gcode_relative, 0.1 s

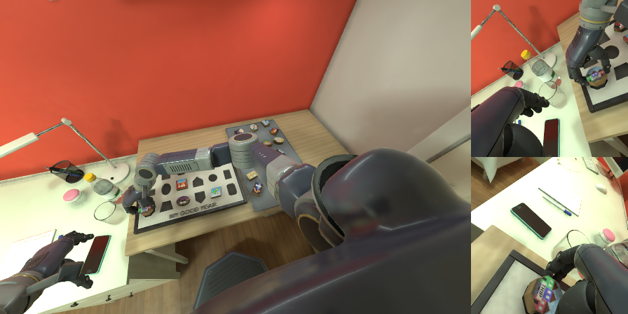R 473 159 56, -7 -2 -100, 25 97 -4, 43, tips 15 16 124, 24 74 125, 6 74 125, -10 42 56, -22 41 51. L 330 274 186, 0 -1 -100, -100 0 0, 96, tips 15 12 123, 21 -106 124, 4 -106 125, -13 -107 122, -28 -104 102. Base. Head -31 52. Camera 98 -35 672, 53 -32 -79, -51 -86 0

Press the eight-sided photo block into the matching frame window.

T1 G91 G1 X0.0 Y0.0 Z0.0 A0.0 B0.0 C0.0 S28.4
